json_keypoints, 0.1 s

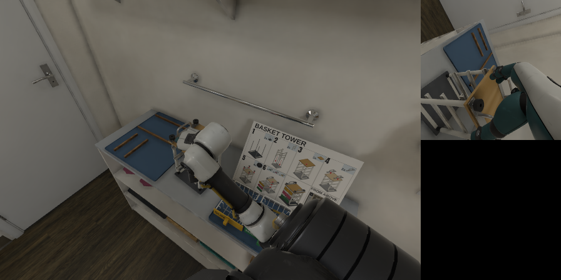R 437 -344 285, 21 -46 -86, 93 37 4, 96, tips 15 -9 123, 23 102 125, 6 104 125, -10 40 66, -21 39 59. Base. Head -43 43. Camera 51 -61 786, 53 -50 -68, -68 -73 0
{"arm": {"points": [411.6, -289.6, 388.4, 383.3, -365.7, 282.7, 491.1, -323.1, 286.8], "thumb": [15.0, -8.7, 123.5], "index": [23.3, 102.0, 125.0], "middle": [6.0, 103.8, 125.4], "ring": [-9.9, 40.2, 66.0], "little": [-21.3, 38.8, 59.4]}, "base": [0.0, 0.0, 0.000], "head": [-0.751, 0.750]}

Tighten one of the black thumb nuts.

{"arm": {"points": [414.9, -292.5, 390.2, 399.6, -363.4, 284.5, 481.7, -325.9, 286.0], "thumb": [15.0, 6.3, 124.5], "index": [23.3, 89.6, 125.1], "middle": [6.0, 91.8, 125.4], "ring": [-9.9, 40.3, 65.8], "little": [-20.6, 39.0, 59.4]}, "base": [-0.2, -0.2, 0.000], "head": [-0.749, 0.748]}
